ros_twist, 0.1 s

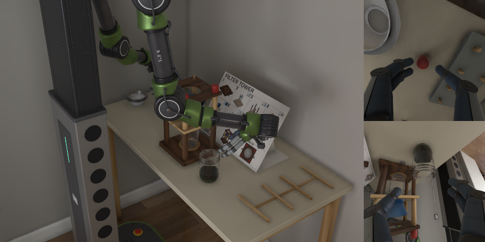R 356 -278 187, -39 58 -71, -83 -56 0, 95, tips 0 -57 145, 12 56 147, -12 56 147. L 501 449 53, 0 0 -100, 97 26 0, 44, tips 0 31 146, 12 -30 147, -12 -30 146. Base. Camera -596 -1386 1170, 48 71 -52, 83 -56 0

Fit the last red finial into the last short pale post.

right_twist: {linear: {x: 0.000, y: 0.000, z: 0.000}, angular: {x: 0.00, y: 0.00, z: 0.00}}
right_gripper: {position: 0.096}
right_thumb: {thumb_x: 0.000, thumb_y: 0.000, thumb_z: 0.000}
right_index: {index_x: 0.000, index_y: 0.000, index_z: 0.000}
right_middle: {middle_x: 0.000, middle_y: 0.000, middle_z: 0.000}
left_twist: {linear: {x: -0.002, y: -0.004, z: -0.065}, angular: {x: 0.00, y: 0.00, z: 0.00}}
left_gripper: {position: 0.035}
left_thumb: {thumb_x: 0.000, thumb_y: 0.000, thumb_z: 0.000}
left_index: {index_x: 0.000, index_y: 0.010, index_z: 0.000}
left_middle: {middle_x: 0.000, middle_y: 0.000, middle_z: 0.000}
cmd_vel: {linear: {x: 0.000, y: 0.000}, angular: {z: 0.00}}
